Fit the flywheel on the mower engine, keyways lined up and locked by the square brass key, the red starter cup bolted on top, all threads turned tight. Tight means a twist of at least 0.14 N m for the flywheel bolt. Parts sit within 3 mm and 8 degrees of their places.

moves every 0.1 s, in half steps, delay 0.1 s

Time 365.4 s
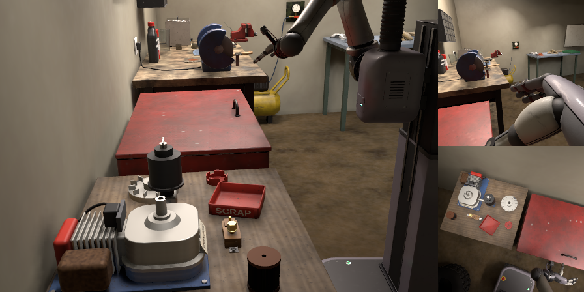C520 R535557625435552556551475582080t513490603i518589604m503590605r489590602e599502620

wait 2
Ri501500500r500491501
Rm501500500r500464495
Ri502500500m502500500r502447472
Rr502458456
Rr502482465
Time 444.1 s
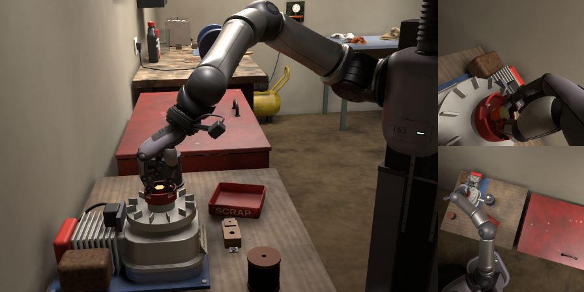C520 R471585429500600500403500475005t511527604i514551605m506538559r492535551e524519501

Rt506514496
Rt501499500i499502500
Rt501496500i499505500
Rt500496500
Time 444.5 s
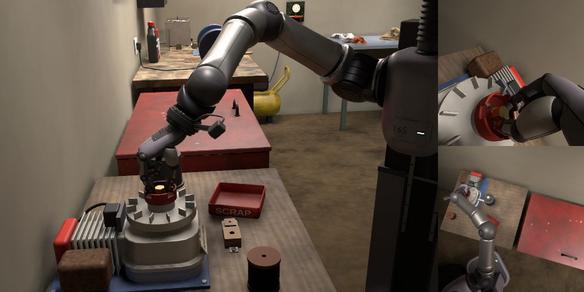C520 R471585429500600500403500475008t514525605i513553605m506538559r492535551e524519501

Rt495498500i504502500
Rt490501500i509499500
Rt488505500i511495500
Rt492506500i508494500
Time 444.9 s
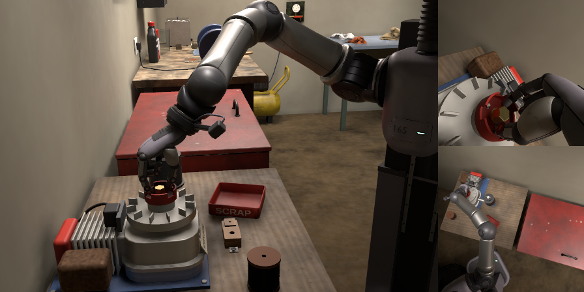C520 R471585429500600500403500475009t505524605i522554605m506538559r492535551e524519501

Rt499508499i502493499
Rt506511498i496490497
Rt510512498i494488496
Rt510507499i495491497
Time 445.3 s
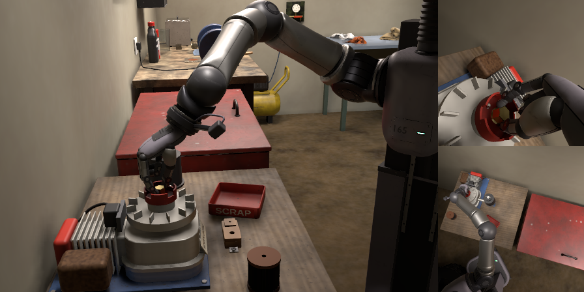C520 R471585429500600500403500475000t504532604i523548605m506538559r492535551e524519501

Ri495491497
Rt510508498
hold
Rt510510496i496490495
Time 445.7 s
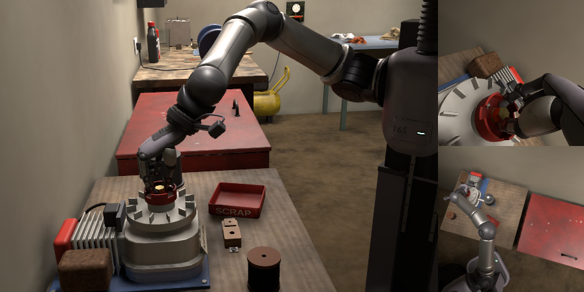C520 R471585429500600500403500475001t506529605i521549606m506538559r492535551e524519501

Ri496489495
Rt510511496i496489495
Ri497488496
Rt507513496
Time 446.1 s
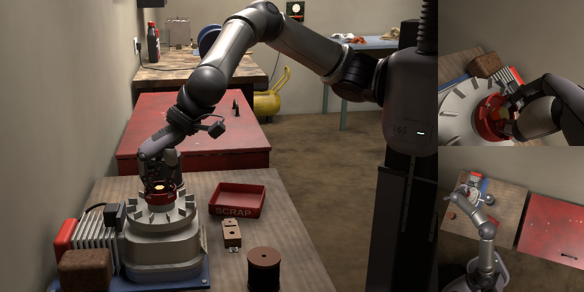C520 R471585429500600500403500475005t511527605i515551605m506538559r492535551e524519501

Rt503500500i498501500
Rt502497499i498504499
Rt502496499i499504499
Rt498497500i502503500
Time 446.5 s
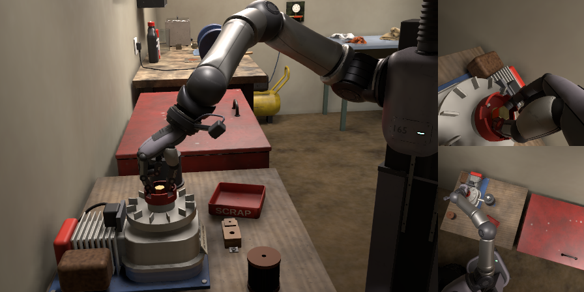C520 R471585429500600500403500475009t514524604i513554605m506538559r492535551e524519501

Rt492499500i507500500
Rt488503500i510497500
Rt489506500i510495500
Rt496507500i505494500
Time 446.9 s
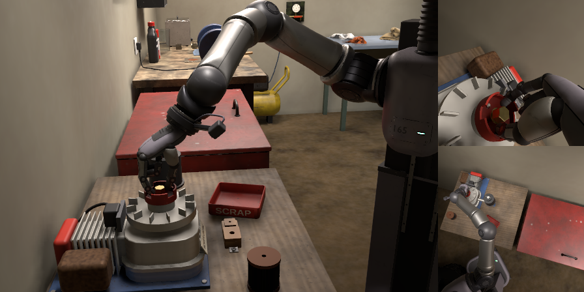C520 R471585429500600500403500475007t502525604i523553605m506538559r492535551e524519501

Rt503510499i498491498
Rt509512498i494488496
Rt511508499i494490497
hold
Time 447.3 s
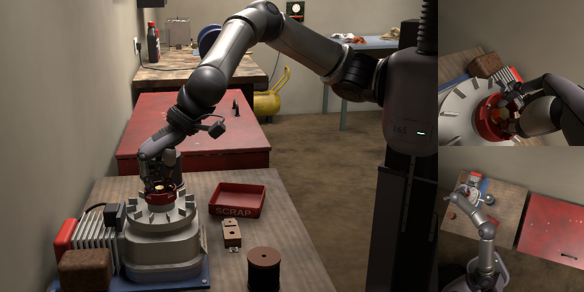C520 R471585429500600500403500475000t504531604i522548605m506538559r492535551e524519501

Rt510507498
Rt509509497i496490496
Rt509510496
Rt509511496i496489495
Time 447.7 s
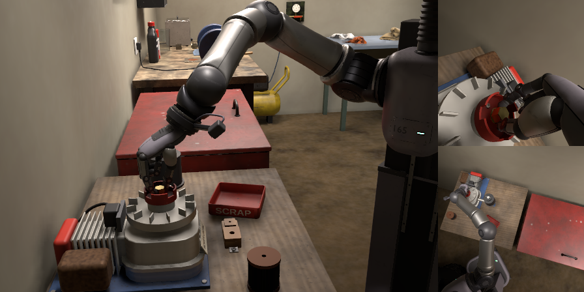C520 R471585429500600500403500475003t507528605i520550606m506538559r492535551e524519501

Rt509512496i496489495
hold
hold
Rt503500500i498500500
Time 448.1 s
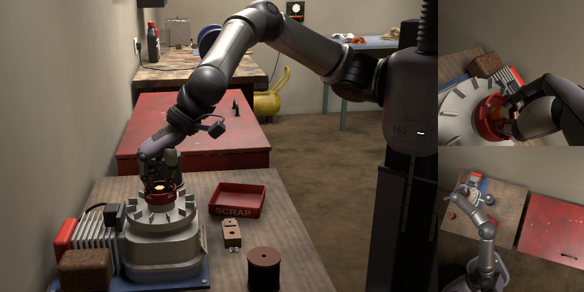C520 R471585429500600500403500475005t512527605i515551605m506538559r492535551e524519501

Rt502498500i498502500
Rt502496499i498504499
Rt500497499i500503499
Rt495498500i505502500
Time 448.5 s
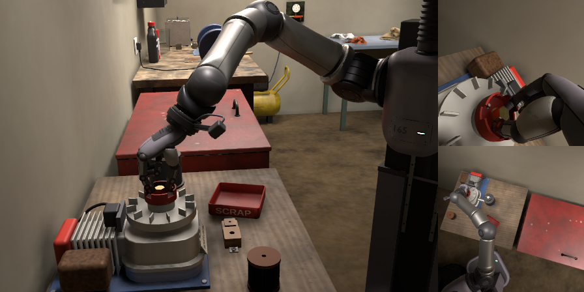C520 R471585429500600500403500475010t513524604i513555605m506538559r492535551e524519501

Rt490502500i510498500
Rt488505500i511495500
Rt493507500i507494500
Rt500509499i500492499
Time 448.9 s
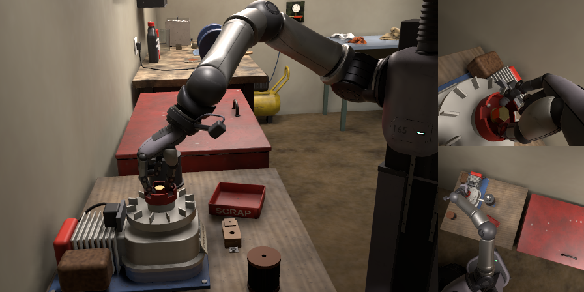C520 R471585429500600500403500475005t501527605i525551605m506538559r492535551e524519501

Rt507511498i495489497
Rt510512498i494487496
Rt511507499i495490497
hold
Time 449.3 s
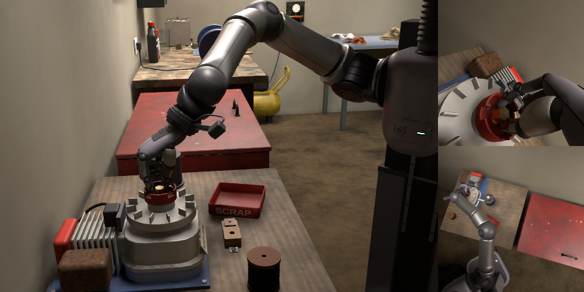C520 R471585429500600500403500475000t504531604i523548605m506538559r492535551e524519501

Rt510508498i495490496
Rt510509497i495490495
R504500500i495489495
Rt510511496i496489495
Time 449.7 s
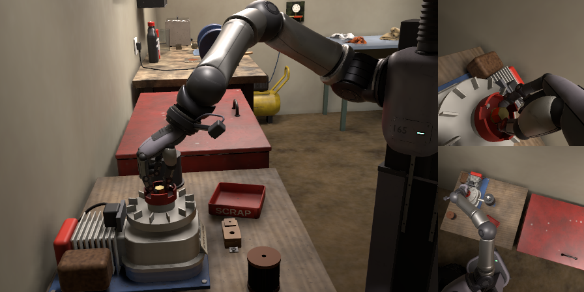C520 R471585429500600500403500475003t508528605i518550605m506538559r492535551e524519501

Ri497488495
Rt508513495
hold
Rt502499500i498501500
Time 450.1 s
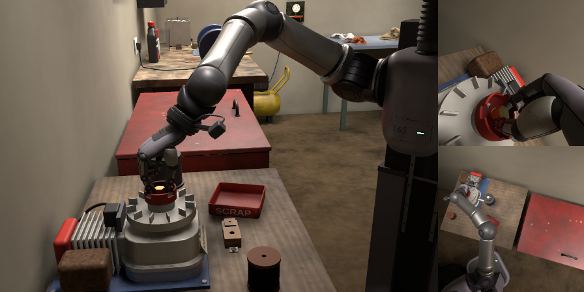C520 R471585429500600501403500475005t513527604i514552605m506538559r492535551e524519501

Rt502496500i499504500
Rt501495500
Rt497497500i503502500
Rt491500500i508499500
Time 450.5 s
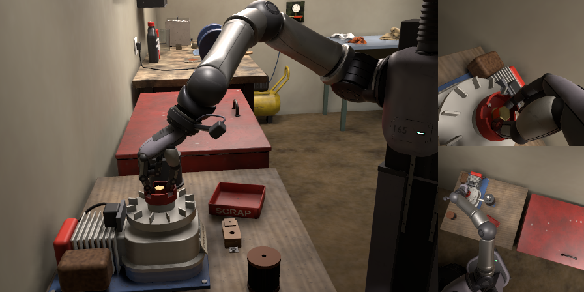C520 R472585429500600500403500475011t513523605i514555605m506538559r492535551e524519501

Rt488504500i511496500
Rt489506500i509495500
Rt497508499i503493499
Rt505511499i497490498
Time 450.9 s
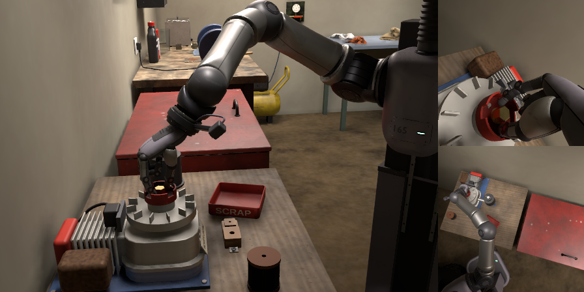C520 R472585429500600500403500475003t501528605i525550605m506538559r492535551e524519501

Rt510512498i494488496
Rt511507499
hold
Rt510507498i495491496
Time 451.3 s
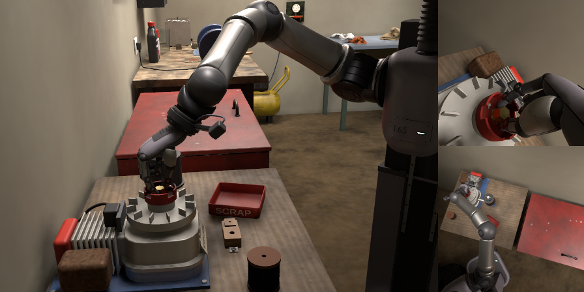C520 R471585429500600500403500475000t505530605i523548605m506538559r492535551e524519501

Rt510509497
Ri495490495
Rt509511496i495489495
Rt509512496
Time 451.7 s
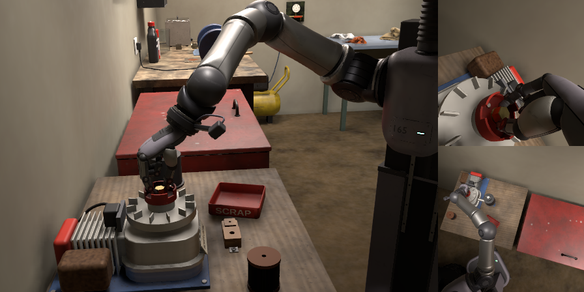C520 R471585429500600500403500475003t509528605i518551605m506538559r492535551e524519501

hold
Rt507513495i499487496
Rt502500499i498500500
Rt502497500i499503500
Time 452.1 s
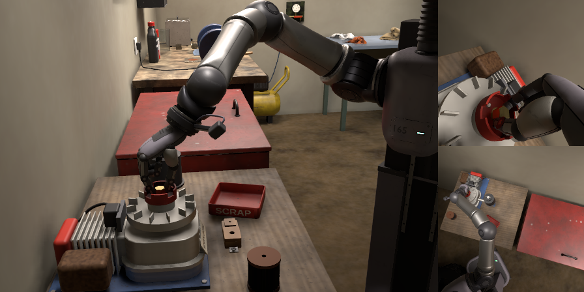C520 R472585429500600500403500475005t513527605i513552605m506538559r492535551e524519501

Rt501496500i500504500
Rt498497500i501503500
Rt493499500i506501500
Rt489503500i510497500
